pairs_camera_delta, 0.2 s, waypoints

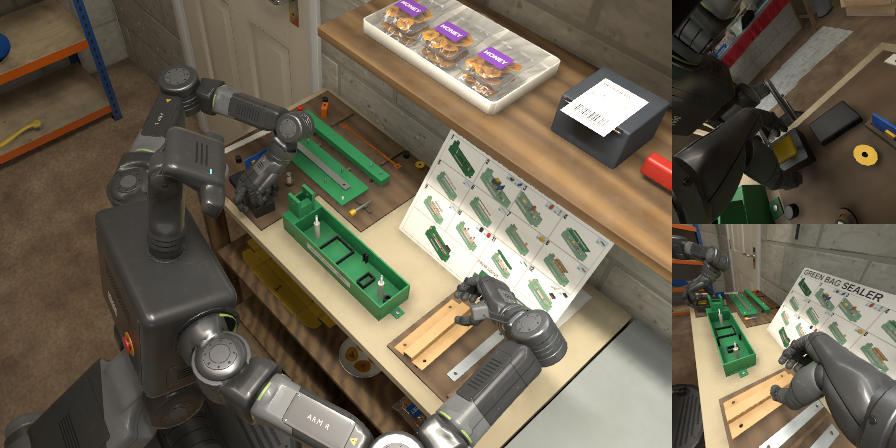R 241 160 1226, -46 36 81, 17 -86 48, 35, tips 15 22 124, 21 72 125, 4 72 125, -12 73 122, -28 74 109. L -188 -61 1556, 1 63 78, 85 -41 32, 68, tips 15 -5 125, 24 -88 126, 6 -89 125, -10 -40 66, -21 -39 60. Base. Camera 2000, 0 -63 -77

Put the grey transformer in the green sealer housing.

R: grip=+1 thumb thumb_x=+0 thumb_y=+0 thumb_z=+0 index index_x=+0 index_y=+0 index_z=+0 middle middle_x=+0 middle_y=+0 middle_z=+0 ring ring_x=+0 ring_y=+0 ring_z=+0 | L: position x=+0 y=+0 z=+0 grip=-8 thumb thumb_x=+0 thumb_y=-4 thumb_z=+0 index index_x=+0 index_y=+4 index_z=+0 middle middle_x=+0 middle_y=+5 middle_z=+0 ring ring_x=+0 ring_y=+0 ring_z=+0 little little_x=+1 little_y=+0 little_z=-1 | base forward=+0 left=+0 turn_left=+0.0
